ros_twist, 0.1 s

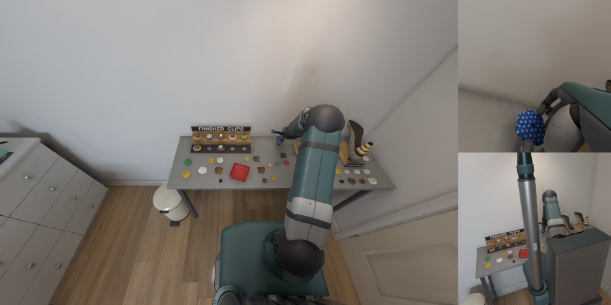R 699 -151 58, 10 13 -99, 89 -45 3, 29, tips 16 17 107, 16 77 107, 6 44 66. Base. Camera 15 173 802, 61 1 -79, 1 -100 0

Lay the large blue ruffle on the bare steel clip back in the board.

twist: {linear: {x: -0.018, y: 0.215, z: 0.058}, angular: {x: 0.02, y: -0.13, z: 0.26}}
gripper: {position: 0.025}
thumb: {thumb_x: 0.000, thumb_y: 0.000, thumb_z: 0.000}
index: {index_x: 0.000, index_y: 0.000, index_z: 0.000}
middle: {middle_x: 0.000, middle_y: 0.000, middle_z: 0.000}
cmd_vel: {linear: {x: 0.000, y: 0.000}, angular: {z: 0.00}}
